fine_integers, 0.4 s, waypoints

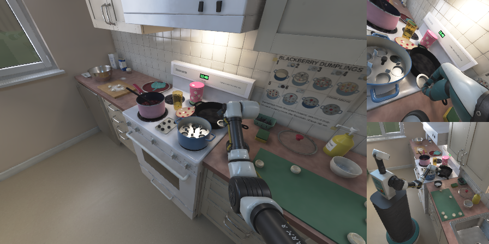R 702 -206 1073, 17 2 -99, 98 13 17, 0, tips 15 37 125, 17 51 125, 6 45 65, -10 42 58, -21 41 52. Base. Head 2 38. Camera 83 1 1564, 78 3 -62, 3 -100 0
70234,-20638,107343,19912,22708,1945,0,1501,3745,12452,1666,5090,12547,639,4496,6484,-971,4205,5784,-2128,4127,5202,0,0,0,345,6641

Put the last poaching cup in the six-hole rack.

70019,-20851,107458,19915,22681,1969,40,1668,4531,12233,1761,4431,12352,641,4504,6484,-994,4156,5842,-2037,4044,5265,4561,6742,1077,350,6636
